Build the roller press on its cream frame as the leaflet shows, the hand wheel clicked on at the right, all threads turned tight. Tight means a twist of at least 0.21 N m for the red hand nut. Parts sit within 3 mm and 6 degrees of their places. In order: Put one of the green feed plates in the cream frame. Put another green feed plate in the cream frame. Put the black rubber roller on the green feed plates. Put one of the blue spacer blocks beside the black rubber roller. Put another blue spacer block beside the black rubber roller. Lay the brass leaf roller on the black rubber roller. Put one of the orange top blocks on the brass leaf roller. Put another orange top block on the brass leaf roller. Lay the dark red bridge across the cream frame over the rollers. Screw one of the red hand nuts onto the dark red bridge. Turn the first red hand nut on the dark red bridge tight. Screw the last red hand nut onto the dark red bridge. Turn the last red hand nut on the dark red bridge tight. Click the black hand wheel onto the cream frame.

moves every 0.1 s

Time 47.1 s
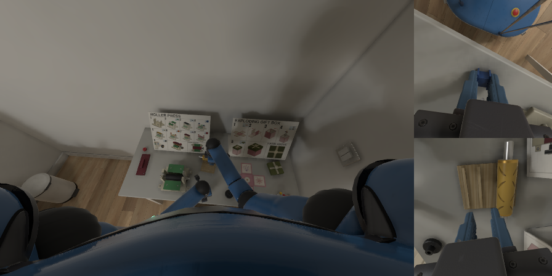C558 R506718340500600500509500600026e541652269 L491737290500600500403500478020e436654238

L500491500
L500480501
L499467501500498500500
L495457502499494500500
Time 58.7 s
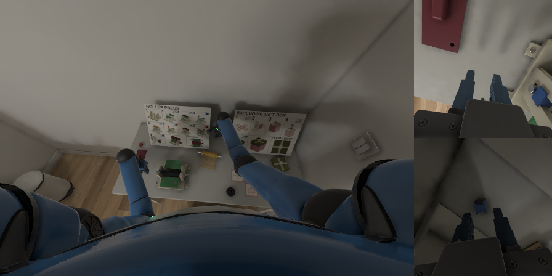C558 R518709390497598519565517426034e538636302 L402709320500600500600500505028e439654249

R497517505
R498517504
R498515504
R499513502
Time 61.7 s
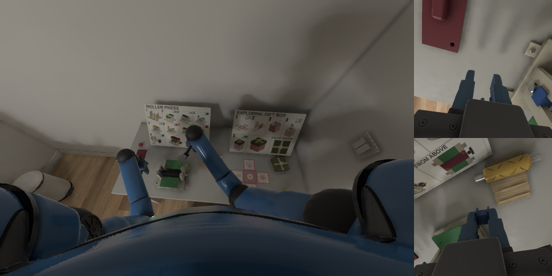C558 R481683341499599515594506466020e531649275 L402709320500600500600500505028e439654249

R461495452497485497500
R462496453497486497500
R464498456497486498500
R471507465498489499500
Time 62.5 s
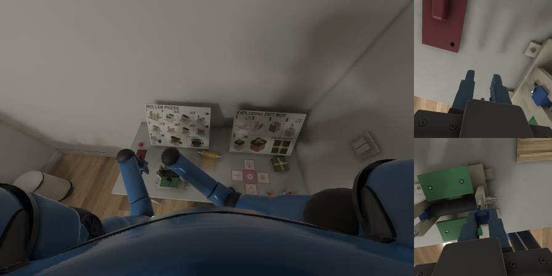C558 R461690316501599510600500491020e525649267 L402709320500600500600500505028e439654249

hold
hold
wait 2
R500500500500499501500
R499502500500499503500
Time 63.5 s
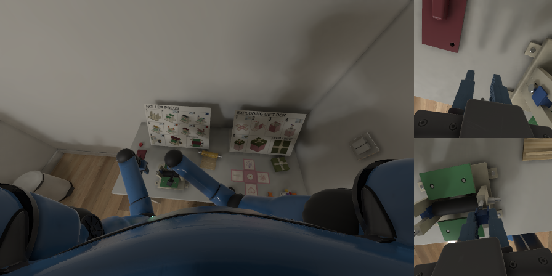C558 R460692316495599511599506492020e528650265 L402709320500600500600500505028e439654249

R500505500
R500505500
R500506499
R500497500
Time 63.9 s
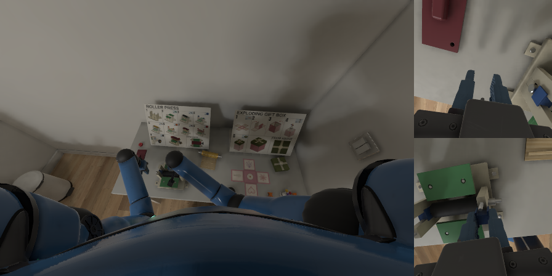C558 R460694316494599512599506492020e528650265 L402709320500600500600500505028e439654249

hold
hold
hold
hold
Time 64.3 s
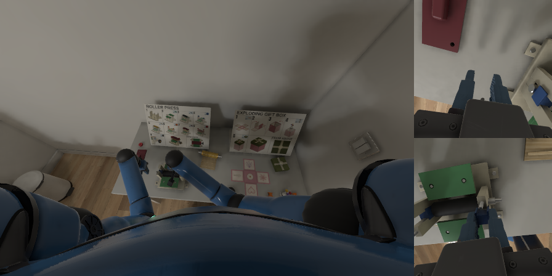C558 R460693316494599511600507492020e528650265 L402709320500600500600500505028e439654249

R500500500
R500498499
R500495499
R500494500
R500496500
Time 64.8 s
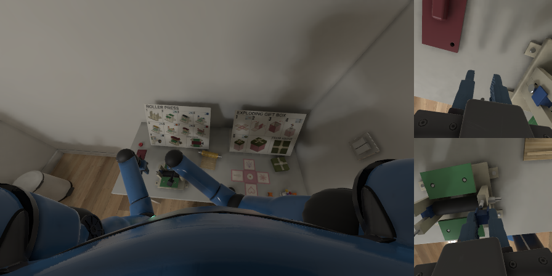C558 R460691316494599511600507492020e528650265 L402709320500600500600500505028e439654249

hold
hold
hold
R500502500500501501500
R500504500
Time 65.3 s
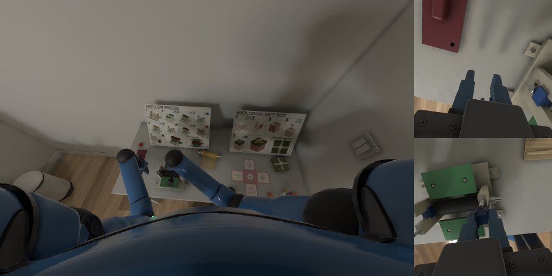C558 R460692316494599511599507492020e528650265 L402709320500600500600500505028e439654249

R500505500
R500505500
R500506500
R500500500
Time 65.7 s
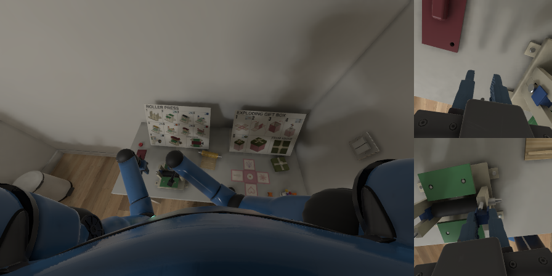C558 R460694316494599511599507492020e528650265 L402709320500600500600500505028e439654249

hold
hold
hold
hold
hold
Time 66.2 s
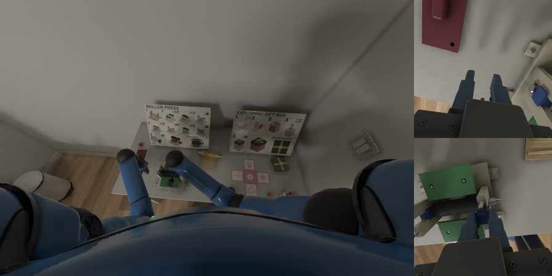C558 R460693316494599511599507492020e528650265 L402709320500600500600500505028e439654249

R500495499
R500492499
R500494500
hold
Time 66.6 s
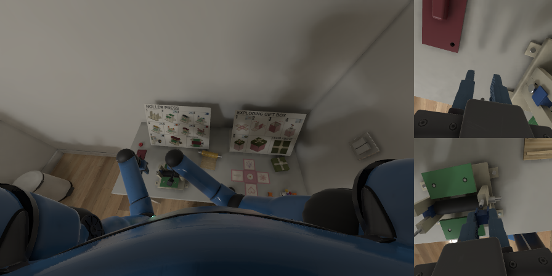C558 R460691316494599511599507492020e528650265 L402709320500600500600500505028e439654249

hold
hold
R500501500
R500503500
R500505500
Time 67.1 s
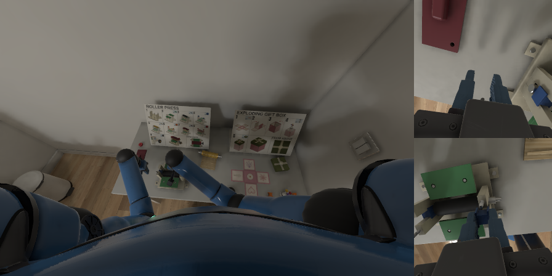C558 R460692316494599511599507492020e528650265 L402709320500600500600500505028e439654249

R500505500
R500505500
R500505500
R500498500
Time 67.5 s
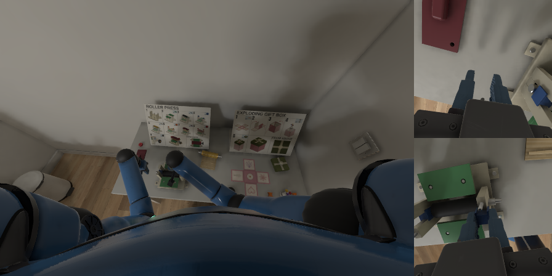C558 R460694316494599511599507492020e528650265 L402709320500600500600500505028e439654249

hold
hold
hold
hold
hold
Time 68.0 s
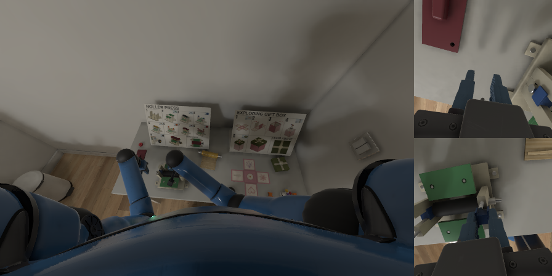C558 R460693316494599511599507492020e528650265 L402709320500600500600500505028e439654249

R500496499
R500493499
R500495500
hold
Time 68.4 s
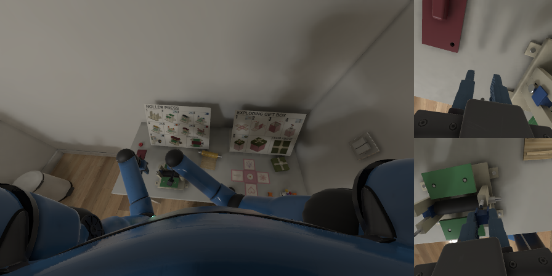C558 R460691316494599511599507492020e528650265 L402709320500600500600500505028e439654249

hold
hold
R500502500
R500504500
R500505500
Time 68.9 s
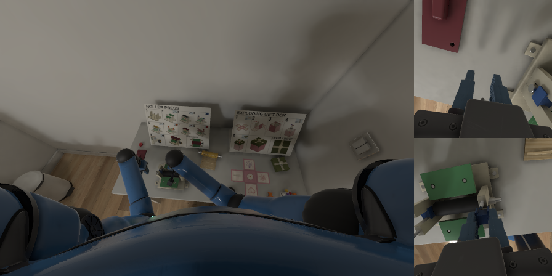C558 R460692316494599511599507492020e528650265 L402709320500600500600500505028e439654249

R500505500
R500505499
R500505499
R500505500
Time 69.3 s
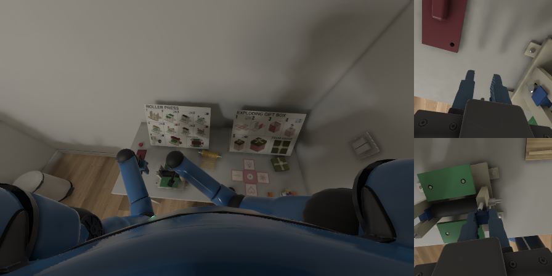C558 R460695316494599512599507492020e528650265 L402709320500600500600500505028e439654249

R500505500
R500505500
R500505500
R500505500
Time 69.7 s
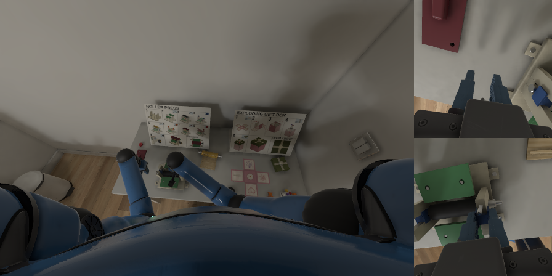C558 R460697316494599511599507492020e529650265 L402709320500600500600500505028e439654249

R500505500
R500505499
R500504499
R500504500
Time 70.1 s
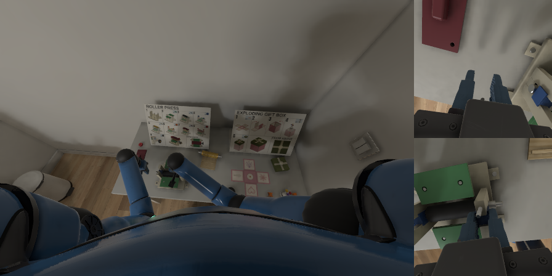C558 R460699316494599511599507492020e529651264 L402709320500600500600500505028e439654249

R500505500
R500505500
R500505499
R500505500
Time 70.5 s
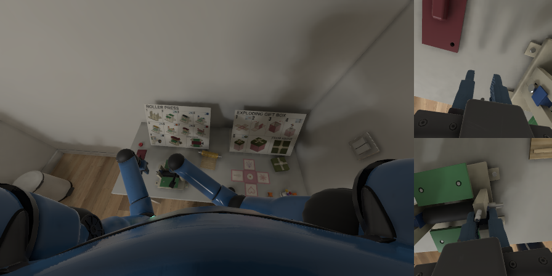C558 R460701316494599512599507492020e529651264 L402709320500600500600500505028e439654249

R500505500
R500505499
R500505499
R500500500
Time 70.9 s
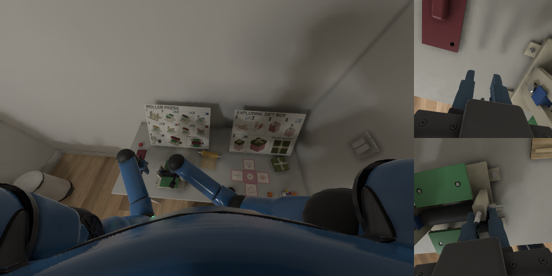C558 R460703317494599511599507491020e529651265 L402709320500600500600500505028e439654250

hold
hold
hold
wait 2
R500500499500500499500
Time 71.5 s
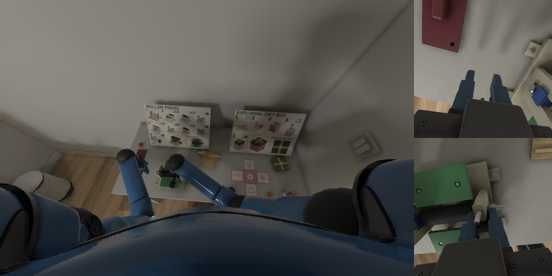C558 R460702316494599511599507492020e529651264 L402709320500600500600500505028e439654249

R500499499500500497500
R500499499500500496500
R499500499499500497500
R499501499499500497500
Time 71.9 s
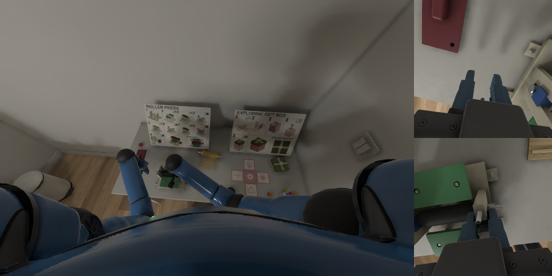C558 R460702316499599511600502492020e527650265 L402709320500600500600500505028e439654249

R499503499
R499505499
R499507499
R499507499
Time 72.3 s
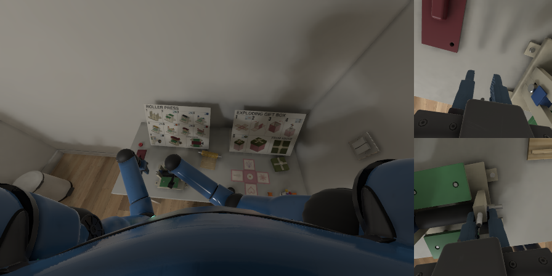C558 R460704316500599511600501492020e526650266 L402709320500600500600500505028e439654249

R499506499
R499505499
hold
hold
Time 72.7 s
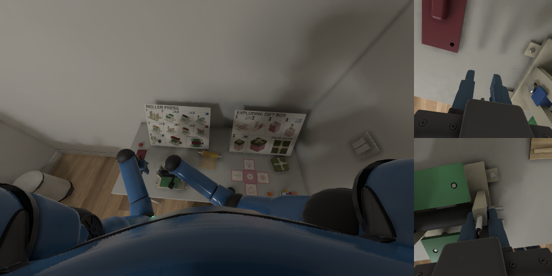C558 R460706316500599511600501492020e526650266 L402709320500600500600500505028e439654249

hold
R500500500500500500500
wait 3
R499500500500500500510
R499500500500500500508
hold
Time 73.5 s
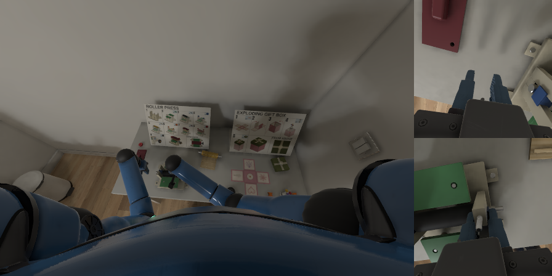C558 R460706316500599511600500492021e526650266 L402709320500600500600500505028e439654249

hold
R500498500 L500498500500500500522
R501490499 L500490500
R501480499 L502479500500501500500
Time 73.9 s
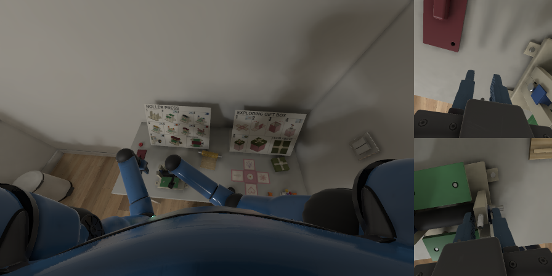C558 R460704316500599511600500492030e527650266 L402708320500600500600500505028e440654249

R500468500 L508468502500504500500
R503461500500501500506 L516463505500508500500
R513466501499503500500 L530469510500516500500
R525476501499506501500 L544481515500523500500
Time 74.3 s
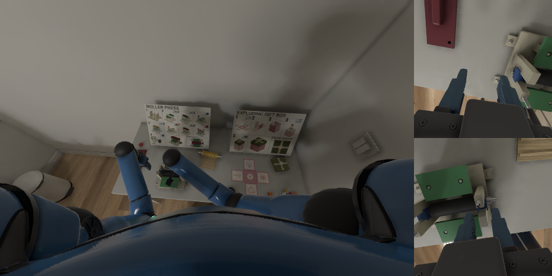C558 R463689316500599511599501490028e527650266 L410694322500600501600500491050e440654251

R540489502499509501500 L553493518499528500500
R553498503499512501500 L558502519499531500500
R560502503499514501500 L559506519500531499500
R561503503499514501500 L559507519500531499500
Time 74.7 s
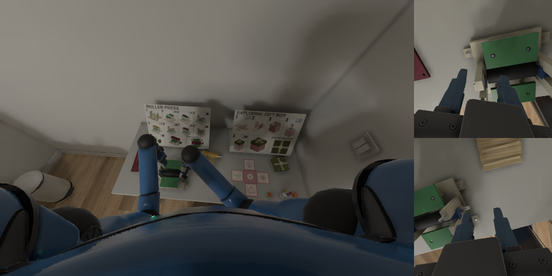C558 R484687317499600509596503473034e539653260 L434693330500600500586500449050e441654253

R560503503499514500500 L558507519500531499500
R560502503499514500500 L558507520500531499500
R561502503499514500500 L558507520500531499500
R561503503499514500500 L559507519501531499500
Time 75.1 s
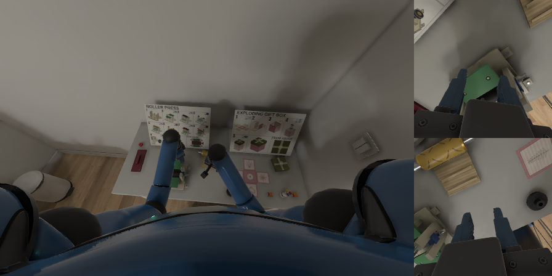C558 R511687319499600507588504453034e550654249 L459696339500600499553500415050e446652262

R561503503499514500500 L559507519501531499500
R562503502499514500500 L559507519500531500500
R561502502499514500500 L558507520500531500500
R561502503499514500500 L556507519500530499500
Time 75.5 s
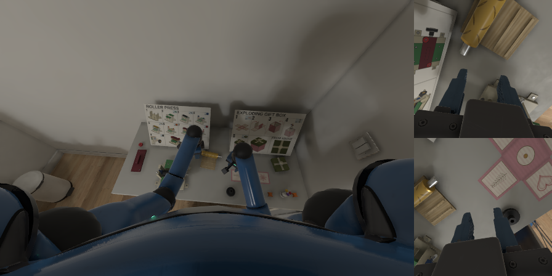C558 R537688320499600506576504436034e552654241 L485699347499600500509500400050e455648274

R561503504499514500500 L549508516500526499500
R561503502499514499500 L538509513500520499500
R561502494499514499500 L522513508501512499500
R559502486499514499500 L509515503501505499500
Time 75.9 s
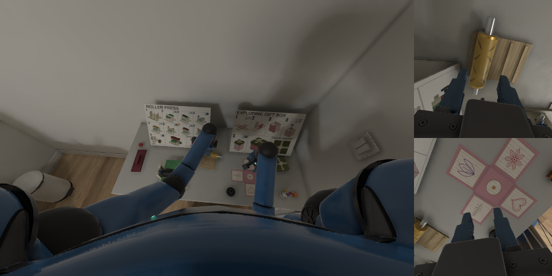C558 R564689319499600504561504421034e548654241 L501703352500600500479500402050e463643282

R556502478499514499500 L502509500
R555502473499514499500
R554502471498514499500 L500500499500500500500
R554502471498514500500
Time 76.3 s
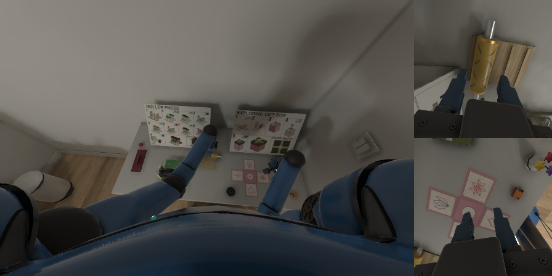C558 R588690308499600503543503410034e546654243 L502706353500600500478500403050e464643283

R555503472499514500500
R555503472498514499500
R554502471498514499500
R552503472498513499500
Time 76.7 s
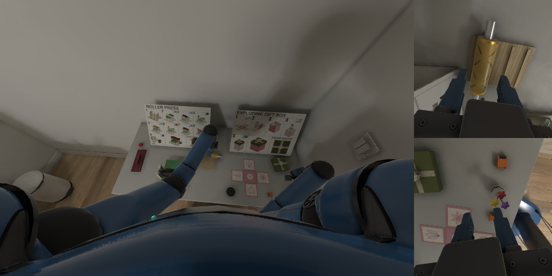C558 R612691295499600502523502403034e550654250 L502706352500600500478500403050e464643282

R545508476498511499500
R534515482499508499500 L500500500
R520527490499505499500
R509534496
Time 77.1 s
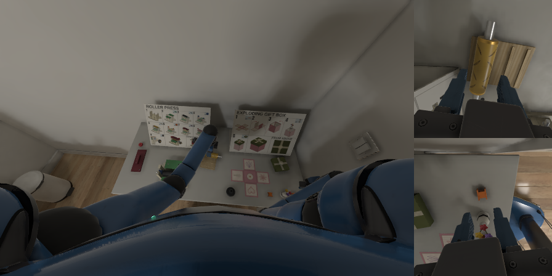C558 R626698287499600500510500401034e556654253 L502706353500600500478500403050e464643283

R503530498500501499500
R500521499
R500510500
hold
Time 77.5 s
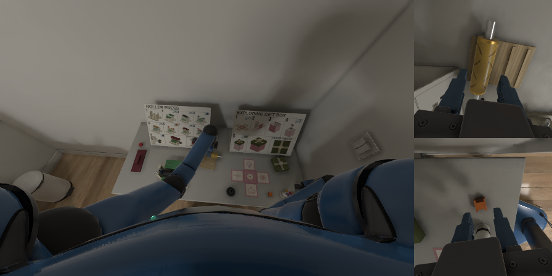C558 R627708287499600500509500400034e556654252 L502706352500600500478500403050e464643283

R500500500
hold
L500502500
L501509500500501500500
L502515501
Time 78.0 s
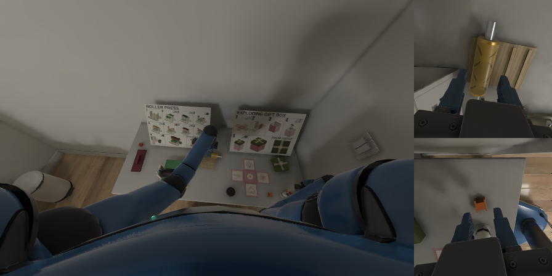C558 R627708287500600500509500400034e555654252 L502708353500600500477500403050e464642283

L502517501
L501517500
L500515500
L500512500
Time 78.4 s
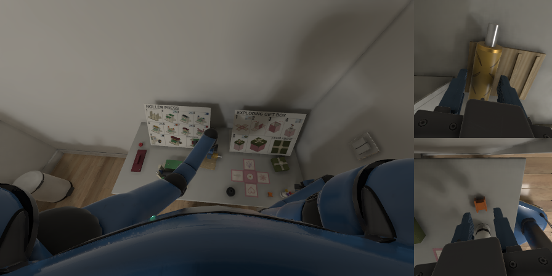C558 R627708287500600500509500400034e555654252 L503715353500600500477499403050e465641284

L500507500
hold
hold
L499499499500501500460
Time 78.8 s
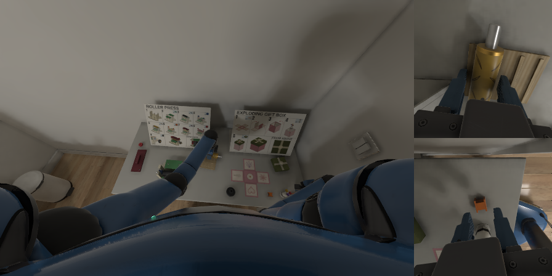C558 R627708287500600500509500400034e555654252 L503717353500600500477500403050e465641285

L499499499500501500460
L500500500500500500460
L500500501500500500460
L500500500500500500490
